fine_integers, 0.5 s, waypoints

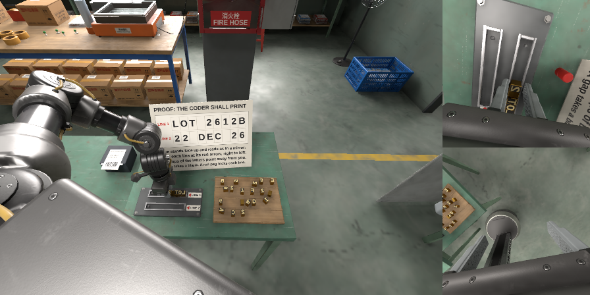R 441 -317 396, 0 0 -100, 0 -100 0, 110. L 346 396 34, 0 0 -100, 89 45 0, 27. Base. Head 28 50. Camera 118 36 743, 57 30 -77, 47 -88 0
44053,-31725,39556,-31414,2,5,11000,34559,39578,3378,-16527,-26706,-13,2687,0,0,0,4870,8713

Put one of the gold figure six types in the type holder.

44060,-31755,39547,-31416,1,-2,11000,35628,36362,6357,-16465,-26753,-7,2687,-2,0,-2,4853,8715
